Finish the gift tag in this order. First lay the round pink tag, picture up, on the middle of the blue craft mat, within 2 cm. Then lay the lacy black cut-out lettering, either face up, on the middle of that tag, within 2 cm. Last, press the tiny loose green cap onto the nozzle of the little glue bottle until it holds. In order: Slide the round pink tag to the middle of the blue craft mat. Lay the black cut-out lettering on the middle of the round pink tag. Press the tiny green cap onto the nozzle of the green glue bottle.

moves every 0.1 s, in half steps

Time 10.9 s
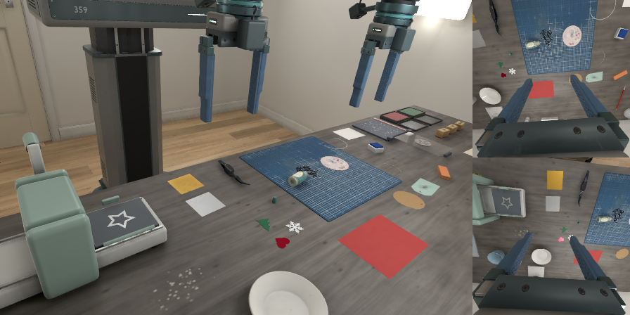C529 R503545366499600500580500560080e487482385 L573545402500600501580499560080e557482421

R498496502 L498496502500500500460
R485496506500502500500 L499496506500500500460
R466496514500506500500 L502496514498500500460
R447496521500508500500 L505496521
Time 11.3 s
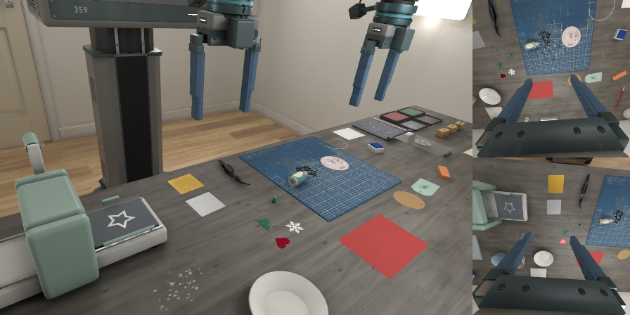C529 R498545368499600500581500558080e484482387 L574545403500600500580500560074e557482423

R436496526500508500500 L505496525498500498500
R430496527500510500500 L505496527496500497460
R421496530500512500500 L506496529496500497460
R415496531500512500500 L508496531498500498467
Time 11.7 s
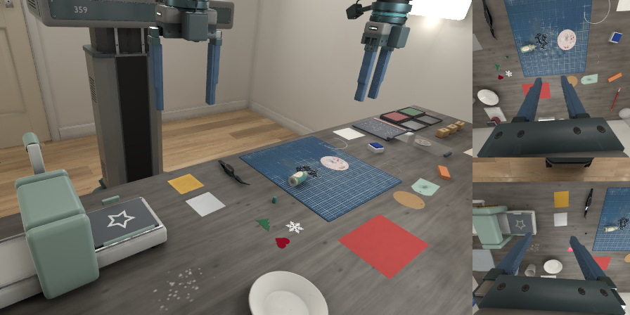C529 R482545375500600500586500551080e469482394 L575545409502600498580500560032e558482429

R413496533500514500500 L508496533498500498500
R409496534500514500500 L508496533496500497500
R404496536500514500500 L507496535496500497500
R404496538500514500500 L507496537496498497500
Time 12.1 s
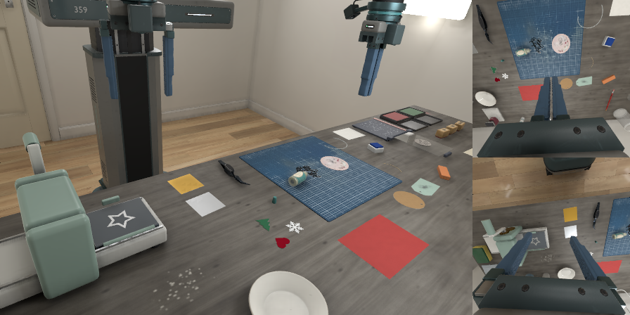C529 R461544382500600500591500542080e451482402 L577544417503600496580500560004e558482437

R404496538500514500500 L507496535496498497500
R406496536500514502500 L507496535496500497500
R409498534500514502500 L509496536
R411498533500514500500 L508496533498500498500
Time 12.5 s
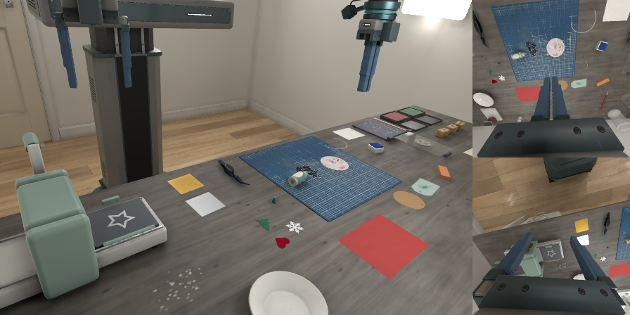C529 R441544390500600500595500531080e433482412 L579544424504600494580500560004e558482446

R415498531500512500500 L508496531496500497500
R421498530500512502500 L506496531496500497500
R428498529500512502500 L506496529
R434498526500510500500 L505496525498500498500
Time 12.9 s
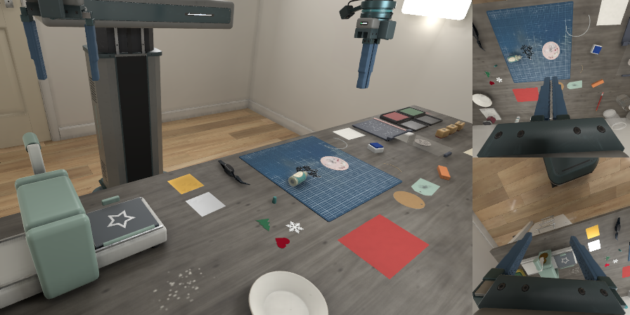C529 R424544397500600500597500523080e418482419 L581544430506599491580500560004e559482453

R445498521500508500500 L505496521
R462498515 L502496514
R485498506500502502500
R496498501
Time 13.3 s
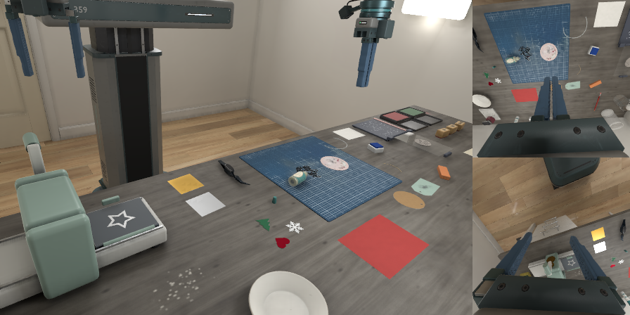C529 R418544399500600500598500520080e411482423 L582544433507599491580500560004e559482456

hold
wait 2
R500498502 L500498502
R500504502e500506500 L500504502e498506502
R500514502e500516500 L498514502e498516502
